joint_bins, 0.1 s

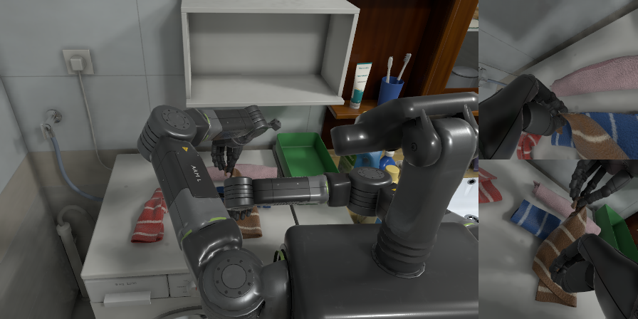R joints 79 -17 -91 75 37 -95 99, 445 201 53, 5 1 -100, 99 -12 5, 0, tips 14 43 124, 22 52 126, 4 50 125, -13 51 122, -28 53 110. L joints 111 25 -121 79 75 -73 83, 608 210 117, -12 11 -99, -88 -48 5, 0, tips 12 -36 125, 22 -51 126, 4 -50 126, -12 -47 122, -28 -49 110. Torso joints 292. Base. Camera -301 249 786, 81 -7 -58, -6 -100 3

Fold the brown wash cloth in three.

128 127 128 126 128 127 129 29 128 118 128 129 136 129 128 133 128 128 135 129 128 133 129 128 129 128 130 127 128 130 0 128 128 128 128 128 128 128 128 128 128 128 128 128 128 128 128 128 128 128
